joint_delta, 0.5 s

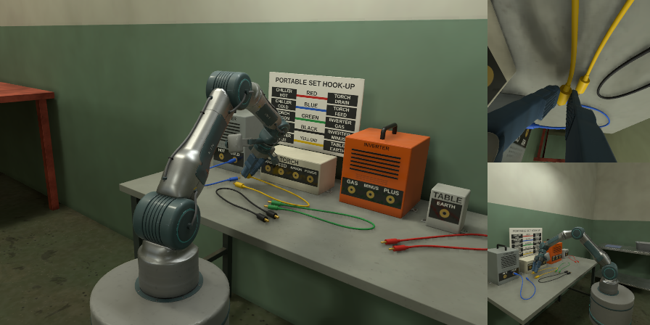R joints 0 39 82 36 62 -92, 673 125 906, 4 51 -86, -96 26 11, 17. Torso joints 62. Base. Camera -656 -577 1405, 84 45 -29, 48 -88 2

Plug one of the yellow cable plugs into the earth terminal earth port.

R552366561485548556483 B500500500
